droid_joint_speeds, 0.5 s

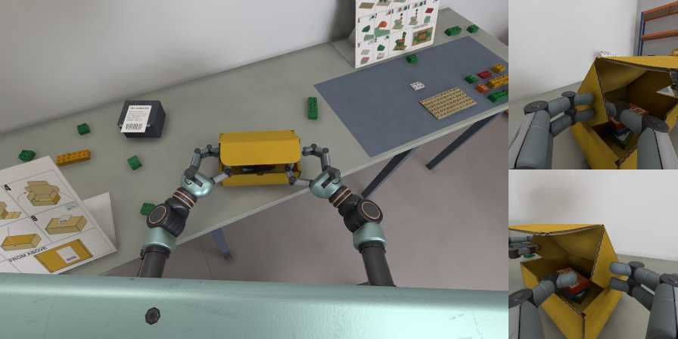R joints -12 4 92 108 -44 -24, 510 -103 112, 74 67 3, 67 -74 10, 41, tips 0 -30 130, 12 28 131, -12 28 131. L joints -17 -2 96 110 -32 -30, 512 110 116, 87 -49 4, -49 -87 -9, 5, tips 0 15 132, 12 -8 132, -12 -6 131. Torso joints 702. Base. Head 2 60. Camera 119 2 707, 50 2 -87, 3 -100 0

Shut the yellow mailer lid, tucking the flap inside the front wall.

[-0.12, 0.29, 0.06, 0.36, 0.01, -0.10, 0.68, 0.000, 0.000, 0.000, 0.000, 0.000, 0.000, 0.000, 0.000, 0.000, 0.00, 0.00, 0.00, 0.01, 0.00, 0.00, 1.00, 0.000, 0.000, 0.000, 0.000, 0.000, 0.000, 0.000, 0.000, 0.000, 0.000, 0.000, 0.000, 0.000, 0.00, 0.00]
